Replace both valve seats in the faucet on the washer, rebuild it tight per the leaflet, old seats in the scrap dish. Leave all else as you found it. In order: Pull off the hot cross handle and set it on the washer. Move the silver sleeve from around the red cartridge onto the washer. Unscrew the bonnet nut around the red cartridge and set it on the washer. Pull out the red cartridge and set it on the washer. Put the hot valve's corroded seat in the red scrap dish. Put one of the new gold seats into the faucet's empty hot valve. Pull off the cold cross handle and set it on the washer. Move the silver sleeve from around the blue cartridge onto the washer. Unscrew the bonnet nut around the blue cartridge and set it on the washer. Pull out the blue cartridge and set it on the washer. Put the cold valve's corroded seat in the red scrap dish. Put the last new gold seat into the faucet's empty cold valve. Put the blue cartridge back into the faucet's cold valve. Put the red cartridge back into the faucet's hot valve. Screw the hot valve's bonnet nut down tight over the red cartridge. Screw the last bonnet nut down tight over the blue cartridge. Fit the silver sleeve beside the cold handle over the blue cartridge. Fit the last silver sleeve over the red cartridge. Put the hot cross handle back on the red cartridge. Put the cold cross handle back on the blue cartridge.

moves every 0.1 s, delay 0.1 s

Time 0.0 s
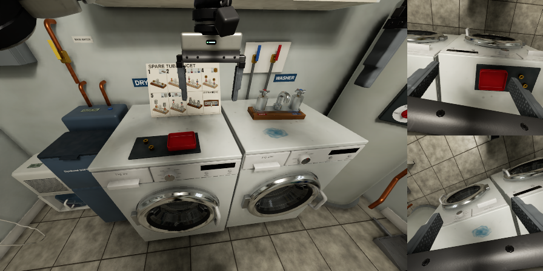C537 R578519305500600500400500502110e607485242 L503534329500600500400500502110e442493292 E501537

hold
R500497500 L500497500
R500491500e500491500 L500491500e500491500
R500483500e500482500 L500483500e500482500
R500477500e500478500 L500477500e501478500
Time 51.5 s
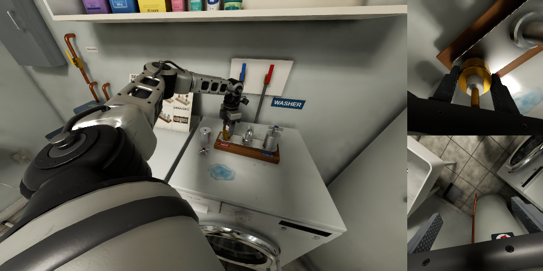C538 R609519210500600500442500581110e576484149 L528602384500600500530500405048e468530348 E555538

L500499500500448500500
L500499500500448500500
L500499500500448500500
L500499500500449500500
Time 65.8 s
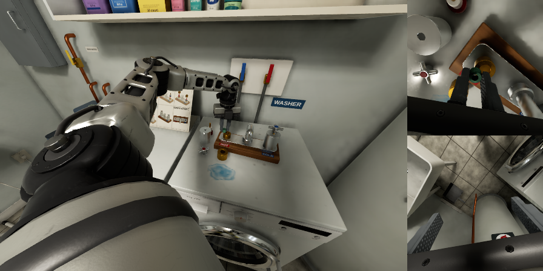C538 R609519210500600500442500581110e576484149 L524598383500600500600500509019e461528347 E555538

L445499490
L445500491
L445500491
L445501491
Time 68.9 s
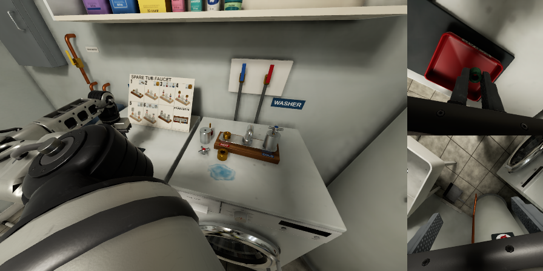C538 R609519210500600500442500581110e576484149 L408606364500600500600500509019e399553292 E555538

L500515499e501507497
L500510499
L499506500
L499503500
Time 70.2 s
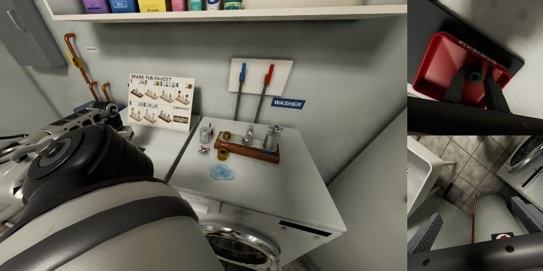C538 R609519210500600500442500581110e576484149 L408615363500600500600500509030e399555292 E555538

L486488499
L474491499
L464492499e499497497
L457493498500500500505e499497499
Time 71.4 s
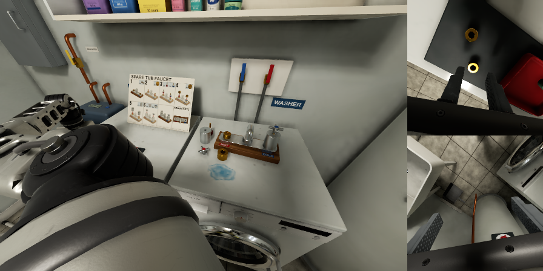C538 R609519210500600500442500581110e576484149 L371608361500600500600500509035e399550295 E555538

hold
hold
hold
L500510499
L499518499
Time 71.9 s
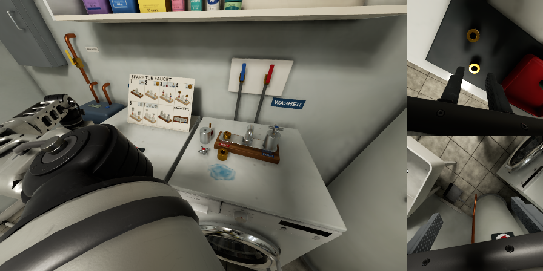C538 R609519210500600500442500581110e576484149 L371609361499600500600501509035e399550295 E555538

L499518500
L500512500
L500508500
L500505499
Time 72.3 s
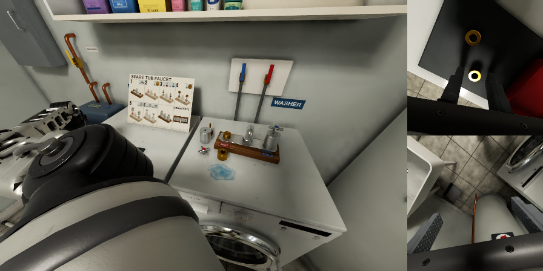C538 R609519210500600500442500581110e576484149 L371615361500600500600500509035e400552296 E555538

L500502500
L500501500
hold
L500500500500500499465
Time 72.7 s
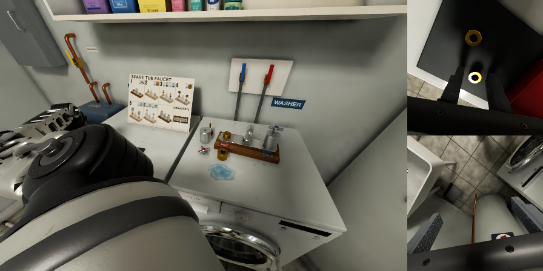C538 R609519210500600500442500581110e576484149 L371617361500600500600501509035e400553296 E555538

hold
hold
hold
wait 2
L500493500
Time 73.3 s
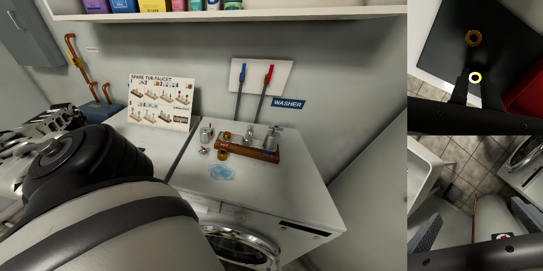C538 R609519210500600500442500581110e576484149 L371617361500600500600500509019e400553296 E555538

L502486500500501500500
L510482501500507500500e498497493
L521480503500514500500e497496492
L535482505500517500500e497496491
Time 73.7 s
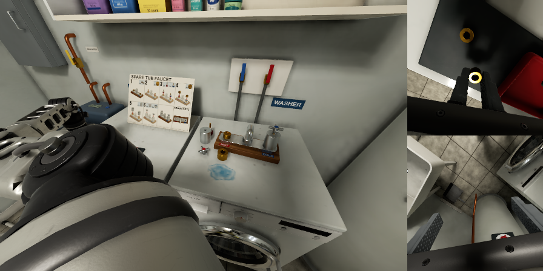C538 R609519210500600500442500581110e576484149 L373611361500600500600500505019e399551295 E555538

L545485506500518500500
L550487507500518500500
L552489508500517500500
L552492508500517499500e502500508
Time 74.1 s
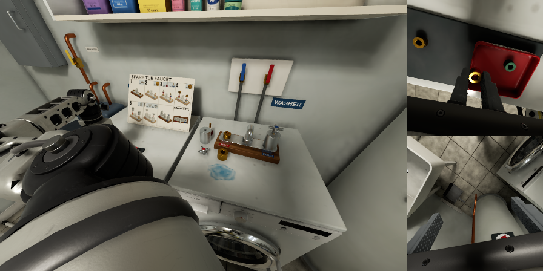C538 R609519210500600500442500581110e576484149 L391604364499600500597501478019e398549292 E555538

L552493508499517499500e504502512
L552493507499517499500e505501515
L552494508500517500500e506498518
L552495508500517500500e507497520
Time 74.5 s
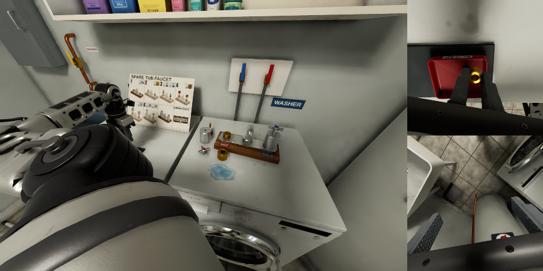C538 R609519210500600500442500581110e576484149 L417601368500600500587500450019e399549297 E555538

L552495507500518499500e509495524
L552495507500518499500e511497525
L551496508500517500500
L551496508500517500500
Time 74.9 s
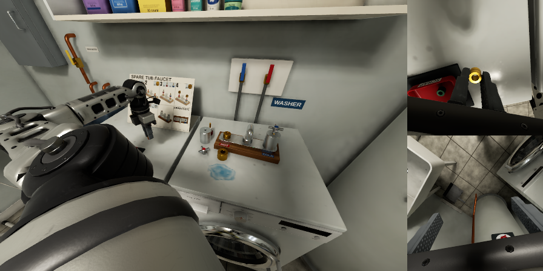C538 R609519210500600500442500581110e576484149 L440598371500600500570500429019e403547307 E555538

L552497507500517499500
L552497507500517499500e522493531
L552497508500517500500
L552497508500517500500
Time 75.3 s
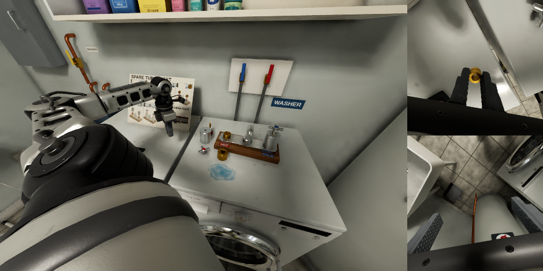C538 R609519210500600500442500581110e576484149 L463597375500600500549500413019e412543321 E555538

L552498507500517499500
L551498508500517499500
L551498508500517500500
L552499508501517500500
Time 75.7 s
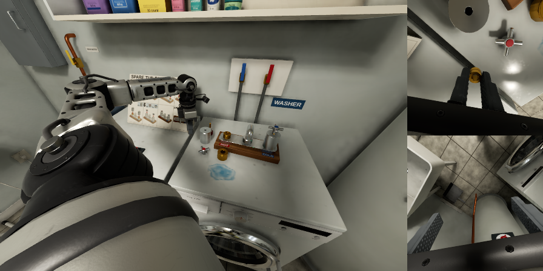C538 R609519210500600500442500581110e576484149 L486596378500600499525500403019e426537334 E555538

L552500507501517499500
L552500507500517499500
L552500508500518500500e549487515
L551501508500518500500
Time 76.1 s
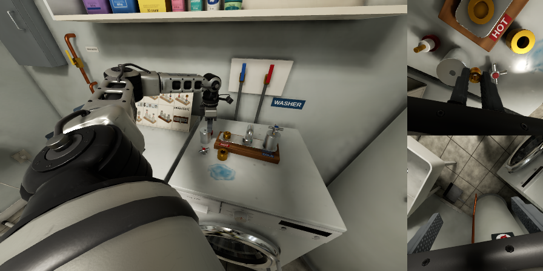C538 R609519210500600500442500581110e576484149 L509596381500600499498499400019e445532344 E555538

L548502507501517499500
L536505504500517499500
L522506503500516499500
L510504502500509500500
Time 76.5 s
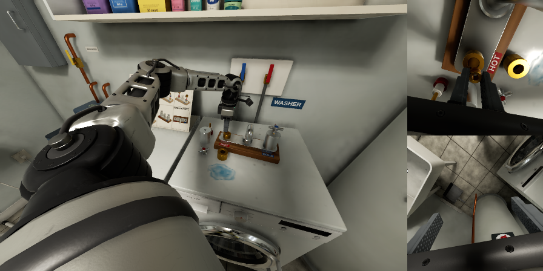C538 R609519210500600500442500581110e576484149 L527598384500600499472499404019e465529348 E555538

L503501501501503500500
hold
hold
hold
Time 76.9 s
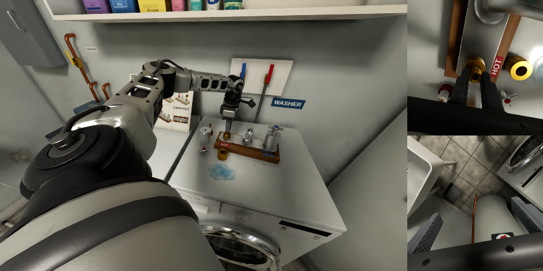C538 R609518210500600500442500581110e576484149 L529598384500600500466500406019e468530348 E555538

hold
hold
L499500500
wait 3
L500505500
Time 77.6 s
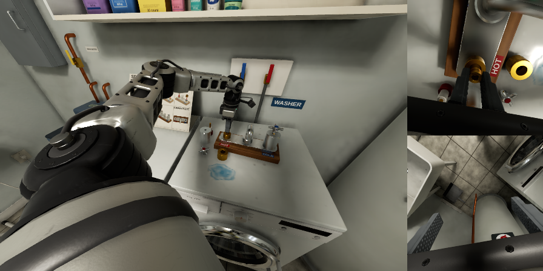C538 R609518210500600500442500581110e576484149 L528598384500600500467500406019e467530348 E555538

L500511500
L500511500
L500507500
L500503500
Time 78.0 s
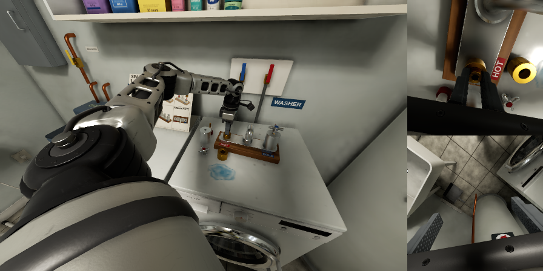C538 R609518210500600500442500581110e576484149 L528602384500600500467500406019e468531348 E555538

hold
hold
L500501500500500500514
hold
hold
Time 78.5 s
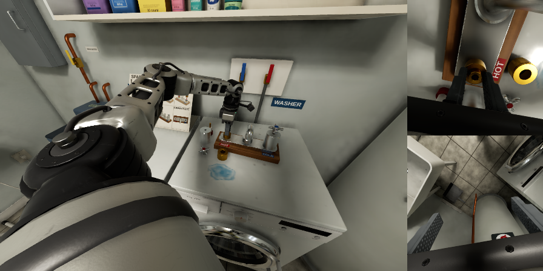C538 R609519210500600500442500581110e576484149 L528603384500600500467500406033e468531348 E555538

hold
L500497500
L500491500
L501483499500497500500
L502476499500491500500
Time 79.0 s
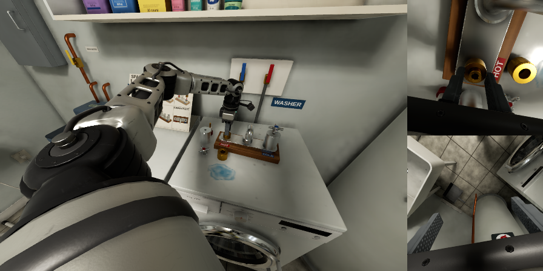C538 R609519210500600500442500581110e576484149 L528601384500600500467500406033e468531348 E555538

L508469497500487500500
L517462494499486500500
L527461490499485500500
L534466487500485500500
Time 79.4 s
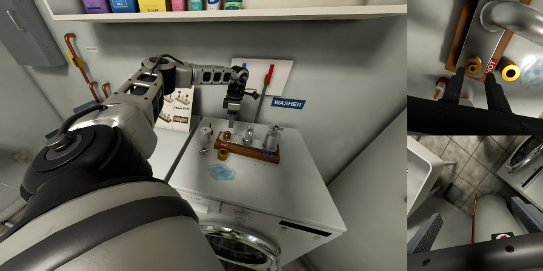C538 R609518210500600500442500581110e576484149 L532588383500600500483500401033e469526348 E555538

L539473485500486501521
L543479485500486500500e539486491
L545485484500486500500
L546490483501486500500
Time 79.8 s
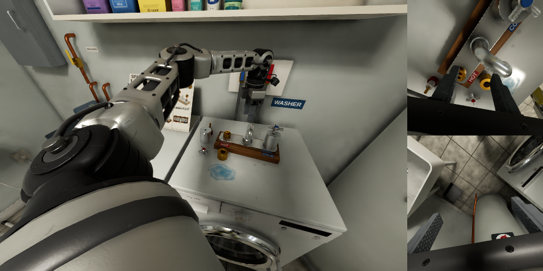C538 R609519210500600500442500581110e576484149 L549575377500600500506500400054e484520345 E555538

L546497482500486500500
L545504483500486500500
L536509487500486500500
L522512492501486500500
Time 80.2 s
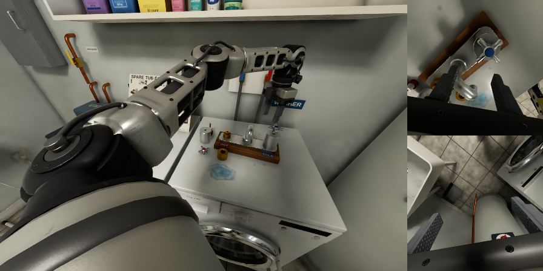C538 R609519210500600500442500581110e576484149 L569573369500600500527500404054e505520337 E555538

L510511497501489499500
hold
L500501500500499500500
hold
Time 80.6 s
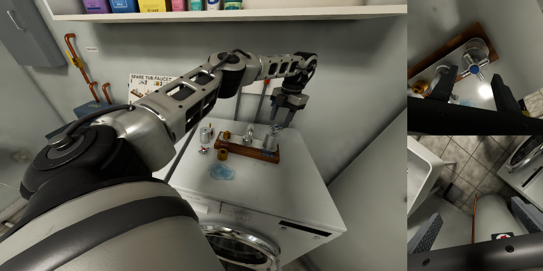C538 R609519210500600500442500581110e576484149 L575577367500600500542500409054e511523334 E555538

hold
L500512501
L500523502
L500523502
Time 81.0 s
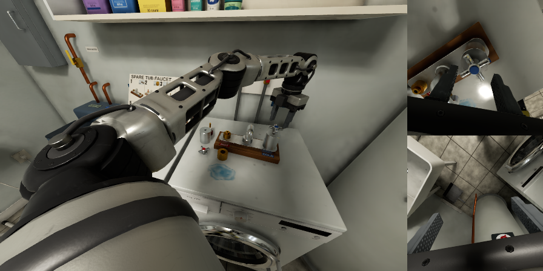C538 R609519210500600500442500581110e576484149 L575579367500600500542500409054e511524334 E555538

L500516501500499500500
L500510500
L500506500500500500500
L500503500
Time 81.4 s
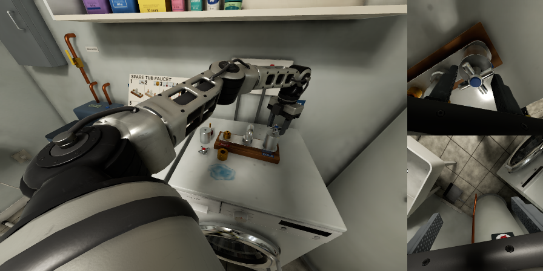C538 R609519210500600500442500581110e576484149 L575587367500600500543500410054e511528335 E555538

hold
hold
L500500501500500500460
L500500501500500500460
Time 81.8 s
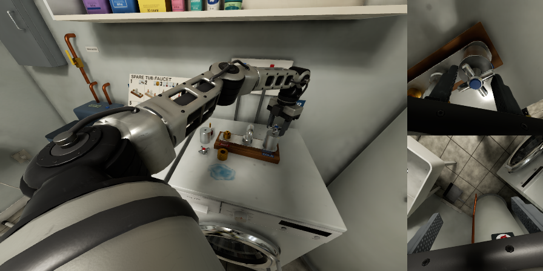C538 R609519210500600500442500581110e576484149 L575588367500600500542500409054e511528335 E555538

L501500500500500500460
L500500500500500500490
L500500500500500500490
L500500500500500500490
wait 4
L500495500
L500489500
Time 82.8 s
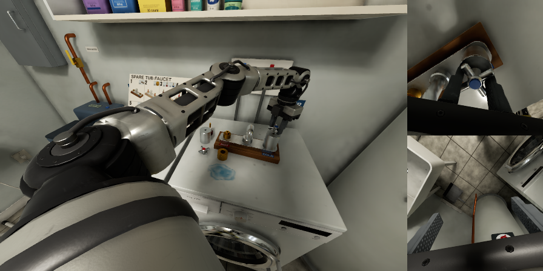C538 R609519210500600500442500581110e576484149 L575588367500600500542500409034e512528334 E555538

L500483500
L499485499500501500500
L497488493500508500500
L494491485500515500500
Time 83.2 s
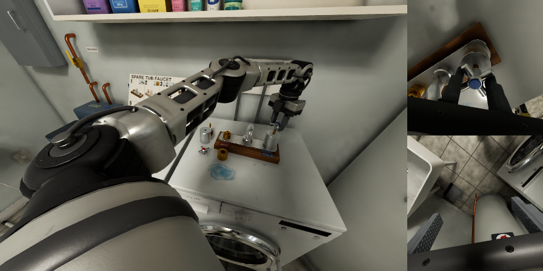C538 R609519210500600500442500581110e576484149 L575583367500600500542500409034e511526334 E555538

L489501474500518500500
L485514466500518500500
L484524465499518500500
L486528467499518500500
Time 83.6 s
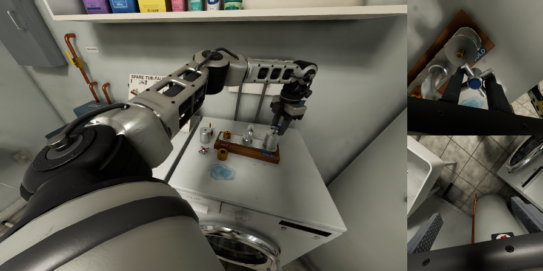C538 R609519210500600500442500581110e576484149 L571583357500600501518501402034e501523340 E555538

L487532470499518500500
L488536472499518500500e494508504
L490539477500518500500e498510502
L492539482500518500500e500517502
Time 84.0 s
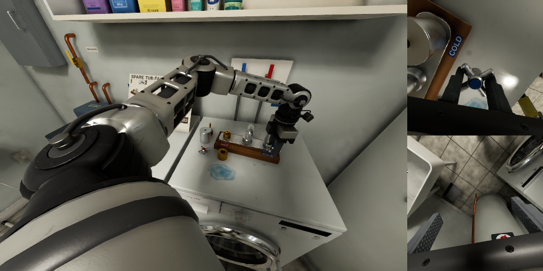C538 R609519210500600500442500581110e576484149 L565597343500600500490500400034e495526343 E555538

L495535488500518500500e501516501
L498530494500517500500
L499525497500510500500
L500519500
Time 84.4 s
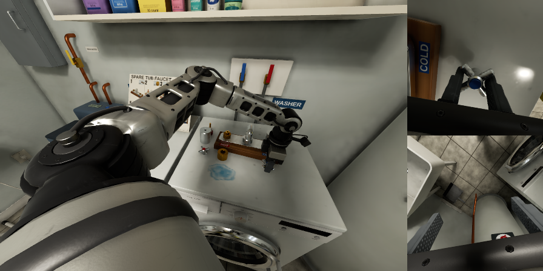C538 R609519210500600500442500581110e576484149 L563613338500600500463500407034e496533343 E555538

L500512500
L500508500500500500500
hold
hold
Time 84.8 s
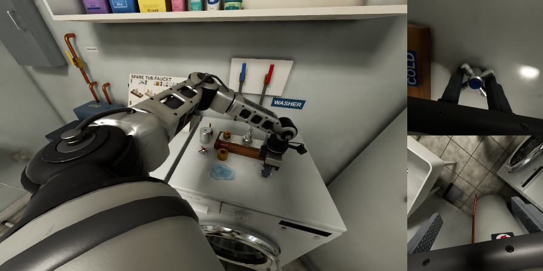C538 R609519210500600500442500581110e576484149 L563619337500600500461500408034e497536343 E555538

hold
L500500500500500500518
hold
hold
hold
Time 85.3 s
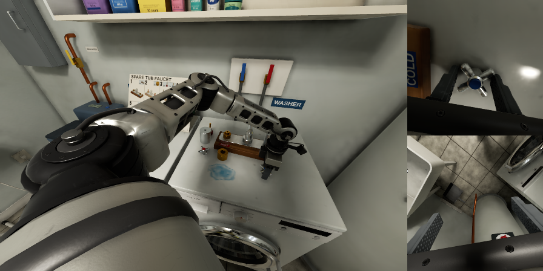C538 R609519210500600500442500581110e576484149 L563619338500600500461500408052e497536343 E555538

L500495500
L500486500
L500476500500502500500
L501469501500504500500
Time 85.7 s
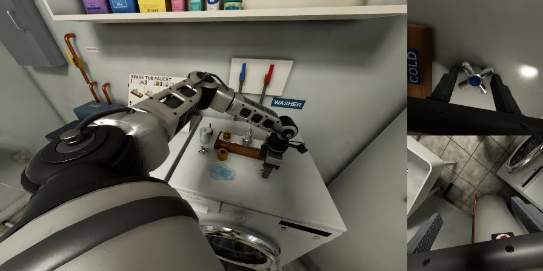C538 R609519210500600500442500581110e576484149 L563617337500600500461500408052e496535343 E555538

L502464505500506500500
L503459509500506500500
L506457515500506500522
L510459522499507500500
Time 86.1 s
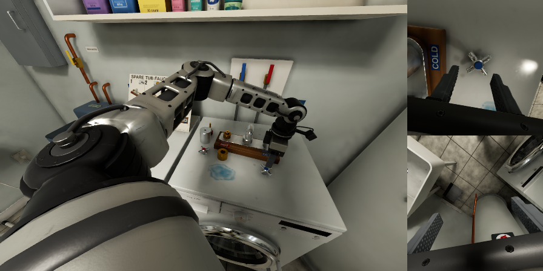C538 R609519210500600500442500581110e576484149 L564601340500600500454501411052e493528344 E555538

L513466529499507501500
L515474535500506501500
L516483538501506500500
L517491539501507500500
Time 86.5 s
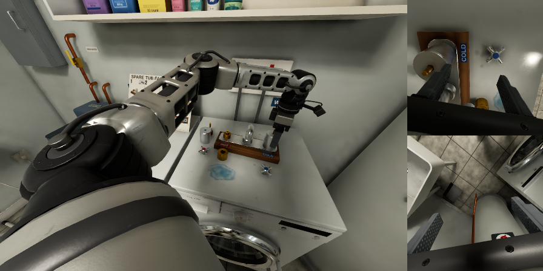C538 R609519210500600500442500581110e576484149 L568587350500600499446499416074e498524341 E555538

L515497534500507500500
L510500524500506500500
L505502513501505500500
L502502505
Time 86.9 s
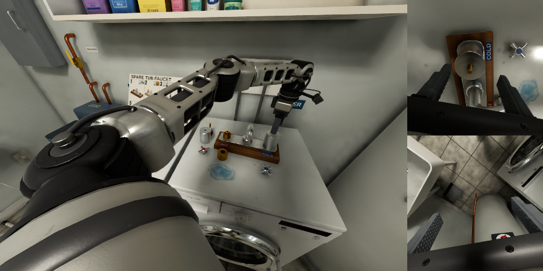C538 R609519210500600500442500581110e576484149 L575583366500600499437499422074e510527335 E555538

hold
hold
hold
L501512501
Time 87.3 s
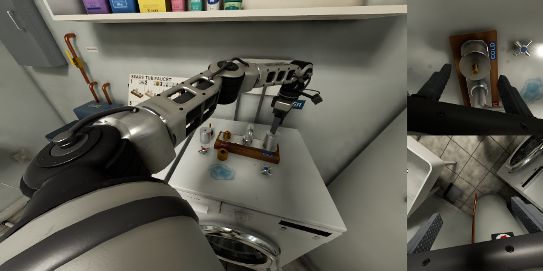C538 R609519210500600500442500581110e576484149 L575583367500600500436500424074e511527335 E555538

L501524500
L501530500
L500529500
L500521500
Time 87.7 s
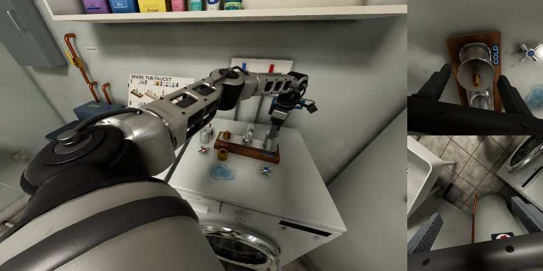C538 R609519210500600500442500581110e576484149 L576593367500600500436500423074e512532334 E555538

L500511500
L500505500
hold
hold
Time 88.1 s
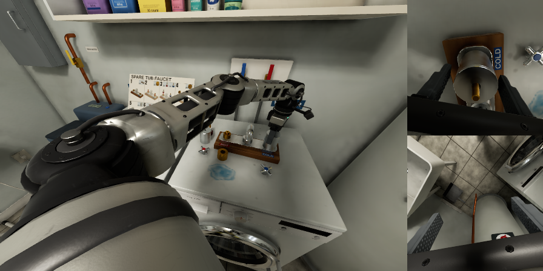C538 R609519210500600500442500581110e576484149 L576598367500600500436500424074e512535334 E555538

L500499500500500500460
L500499500500500500460
L500500500500500500460
L500500500500500500490
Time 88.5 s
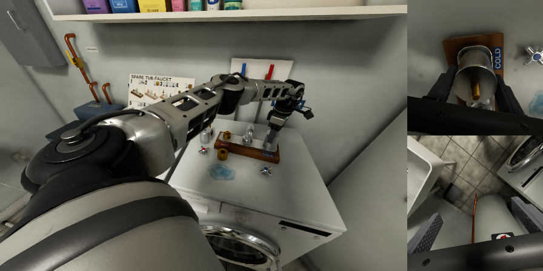C538 R609519210500600500442500581110e576484149 L575598367500600500436500424057e512535334 E555538

L500500500500500500490
L500500500500500500490
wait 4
L500491500
L500481500
L500470500
L500462500
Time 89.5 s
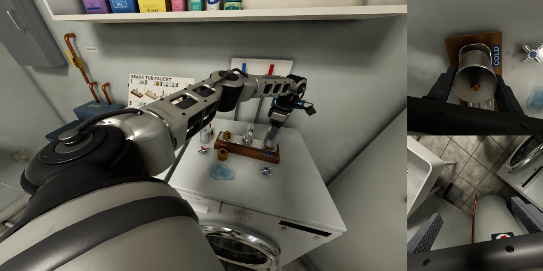C538 R609519210500600500442500581110e576484149 L575593367500600500436500424057e512533335 E555538

L500454500
L502454496
L507470481500503500500
L512490465500505500500e496488500
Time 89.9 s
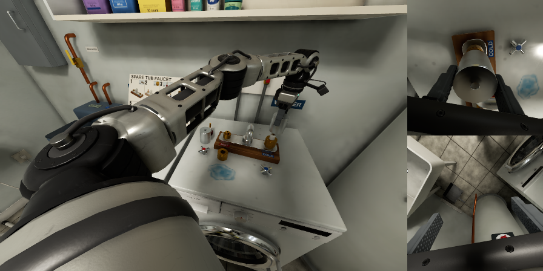C538 R609519210500600500442500581110e576484149 L576574366500600500435500424057e512524334 E555538

L514509458500506500500e498493500
L514521457500507500500e502504500
L513530460499507500500e505511499
L512535466499506500500
